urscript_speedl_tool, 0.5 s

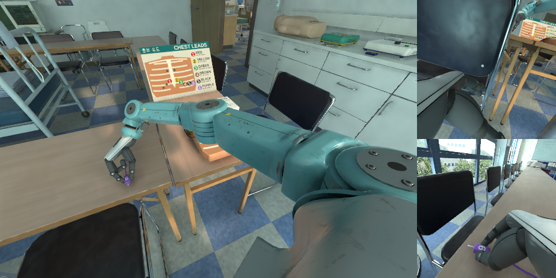R -269 438 296, 27 83 -49, -88 0 -47, 0, tips 16 36 124, 16 60 125, 7 44 64. L -118 617 -131, 51 56 65, 78 1 -62, 96, tips 15 12 123, 21 -106 124, 4 -106 125. Base. Head -48 42. Camera 1186, 0 67 74, 100 0 0

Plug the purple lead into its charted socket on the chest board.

speedl(in_tool([0.096, -0.093, -0.134, -0.01, -0.34, -0.10]), a=5) # right
rq_move(255) # right
set_thumb([0.003, 0.005, -0.003]) # right
set_index([0.000, -0.003, -0.003]) # right
set_middle([0.000, 0.002, -0.003]) # right
speedl(in_tool([0.000, 0.000, 0.000, 0.00, 0.00, 0.00]), a=5) # left
rq_move(0) # left
set_thumb([0.000, 0.000, 0.000]) # left
set_index([0.000, 0.000, 0.000]) # left
set_middle([0.000, 0.000, 0.000]) # left
set_base([0.000, 0.000, 0.000])
set_head([0.00, 0.00])
